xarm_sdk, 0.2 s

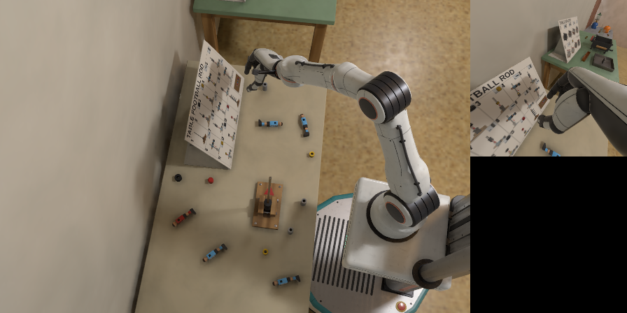R 630 -407 252, 40 19 -90, 36 -93 -4, 32, tips 21 30 176, 21 104 178, 9 62 106, -14 57 93, -30 55 84. Base. Camera 404 454 1759, 12 -34 -93, -97 -25 -4
arm.set_servo_cartesian([630.2, -407.2, 252.4, -177.6, -26.2, 19.8])
arm.set_gripper_position(199)
arm.move_thumb(21.1, 29.5, 176.4)
arm.move_index(21.2, 103.8, 177.9)
arm.move_middle(9.0, 61.7, 105.5)
arm.move_ring(-14.0, 57.1, 93.5)
arm.move_little(-30.4, 55.5, 84.3)
base.move(0.0, 0.0, 0.0)

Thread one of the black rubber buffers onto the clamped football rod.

arm.set_servo_cartesian([598.6, -458.9, 247.9, -176.7, -30.0, 17.3])
arm.move_thumb(20.8, 28.8, 176.5)
arm.move_index(20.9, 103.9, 177.9)
arm.move_middle(8.9, 61.6, 106.2)
arm.move_ring(-14.1, 57.3, 93.4)
arm.move_little(-30.3, 55.9, 84.5)
base.move(0.0, 0.2, 0.0)
